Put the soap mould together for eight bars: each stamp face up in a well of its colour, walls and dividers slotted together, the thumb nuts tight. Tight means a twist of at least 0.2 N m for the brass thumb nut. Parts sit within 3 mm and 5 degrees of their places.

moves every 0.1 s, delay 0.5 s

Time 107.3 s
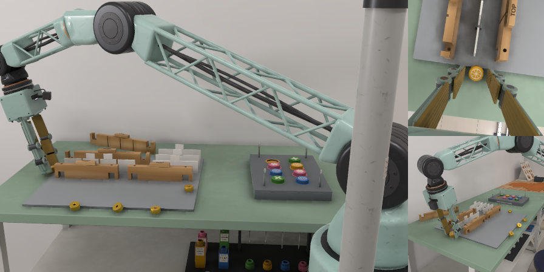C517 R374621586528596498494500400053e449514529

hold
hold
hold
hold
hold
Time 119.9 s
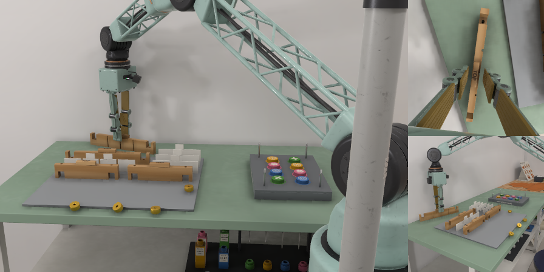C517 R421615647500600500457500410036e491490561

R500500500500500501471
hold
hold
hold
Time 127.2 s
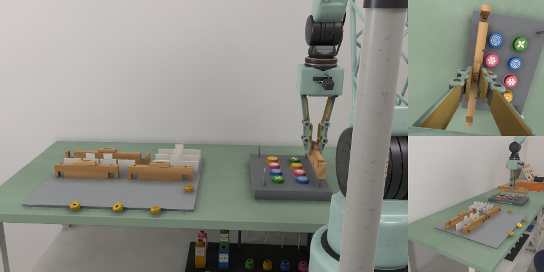C517 R578603571500600501400500505017e579419506

R500505500
R500505500
R500505500
R500505499
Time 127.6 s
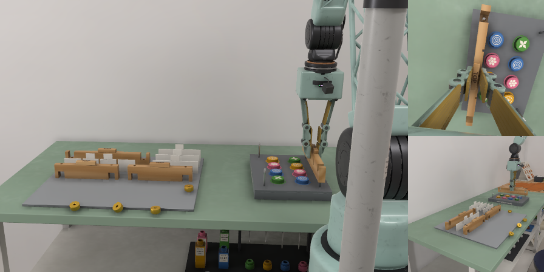C517 R578605571500600501400500505017e579420509

R500505500
R500505500
R500505500
R500503500
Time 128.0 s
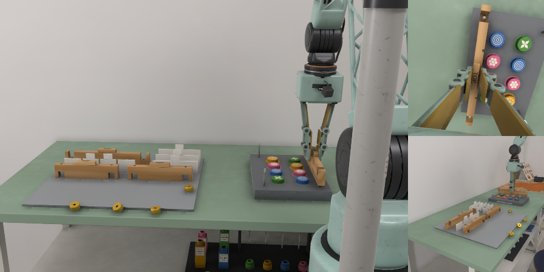C517 R578608571500600501400500505017e579421511

R500499500
hold
hold
R500500500
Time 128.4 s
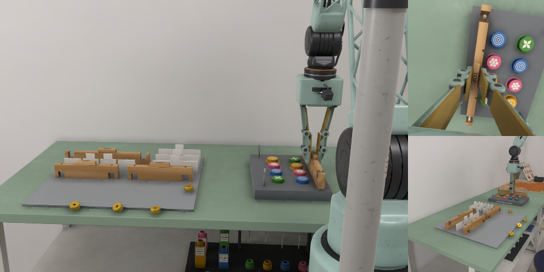C517 R578610571500600501400500505017e579422514

hold
hold
R500500500500500500510
R500500500500500500509
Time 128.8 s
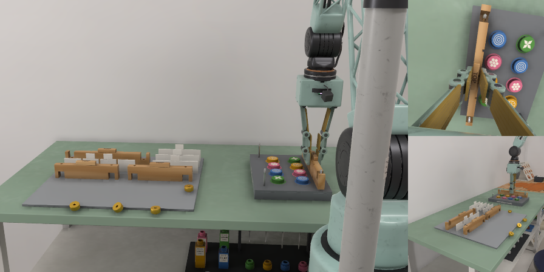C517 R578610571500600501400500505017e579422514

hold
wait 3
R500495500
R500488500
R500479500
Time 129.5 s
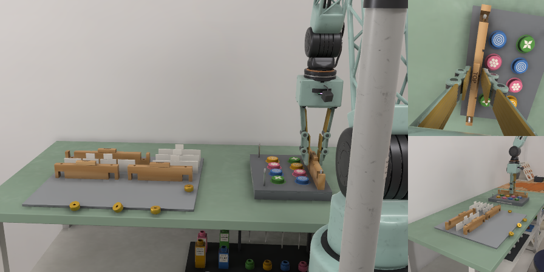C517 R578610571500600501400500505027e579422514

R498475500500500500509
R492475501
R483479504499499500500
R468486507499496500500
R455491509499493500500
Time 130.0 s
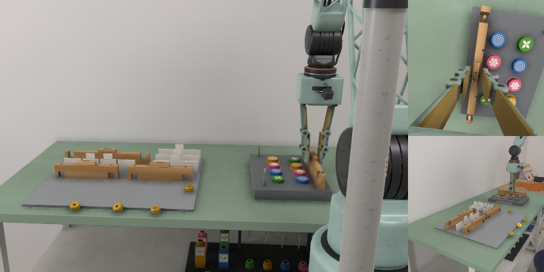C517 R578608571500600501400500505027e579421511

R447495510499489500500
R445498510500485501500
R444500510500483502500
R445500510500483502500
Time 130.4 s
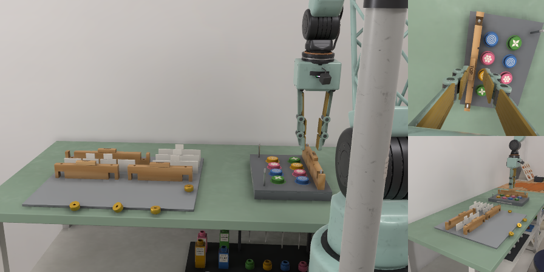C517 R575597571500600502400500505036e578417501

R444501510499483503500
R444501510499482503500
R444501511500482503500
R444501510500482503500
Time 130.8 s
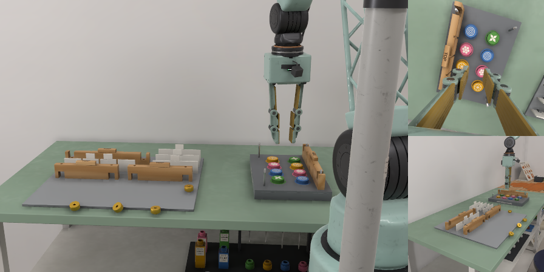C517 R553594575502600501401502489036e568418502

R444501510500482503500
R444501510500483503500
R444501510500483502500
R445502510499482502500
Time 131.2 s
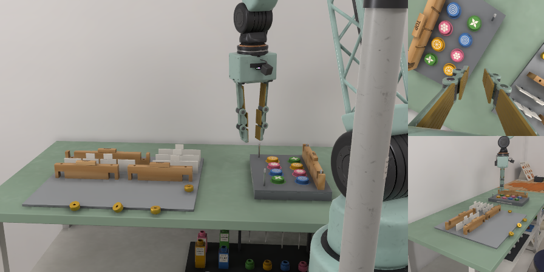C517 R529594580503600501407503464036e557421507

R445502510499482502500
R445501511500483503500
R444501510500483503500
R444501510500482502500
